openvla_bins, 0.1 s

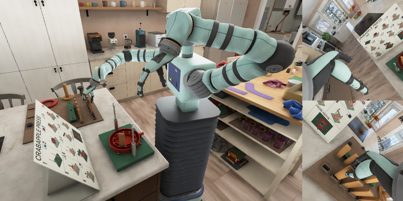R -399 9 1065, 0 87 49, -86 25 -44, 4, tips 13 31 105, 17 49 105, 4 47 104. L 5 -39 520, -1 87 49, 78 -31 55, 81, tips 13 10 103, 18 -89 104, 3 -90 105. Base. Camera 644, 1 -87 -49

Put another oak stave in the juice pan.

132 119 116 128 123 126 0 128 128 128 128 128 128 128 128 128 128 128 128 128 128 128 255 128 128 128 128 128 128 128 128 128 128 128 128
